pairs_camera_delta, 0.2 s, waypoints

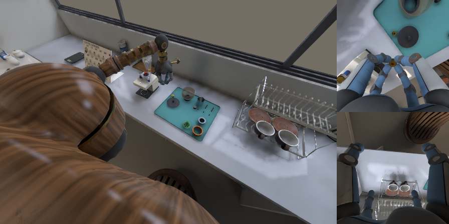R 574 260 248, 0 57 82, -30 -78 55, 195, tips 0 -110 179, 109 0 179, 0 109 179, -109 0 179. L -30 -238 876, 3 57 82, 89 36 -28, 19, tips 0 19 178, 19 0 178, 0 -19 179, -19 0 178. Base. Camera 1656, 0 -57 -82

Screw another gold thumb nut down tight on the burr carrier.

R: position x=+0 y=+0 z=+0 rotation rx=-0.1 ry=+0.0 rz=+0.0 middle middle_x=+0 middle_y=+0 middle_z=+0 ring ring_x=+0 ring_y=+0 ring_z=+0 | L: position x=-44 y=-28 z=+4 rotation rx=+0.5 ry=-7.8 rz=-10.7 grip=-15 thumb thumb_x=+0 thumb_y=-11 thumb_z=-6 index index_x=-16 index_y=+0 index_z=-9 middle middle_x=-1 middle_y=+17 middle_z=-9 ring ring_x=+16 ring_y=+0 ring_z=-9 | base forward=+0 left=+0 turn_left=+0.0
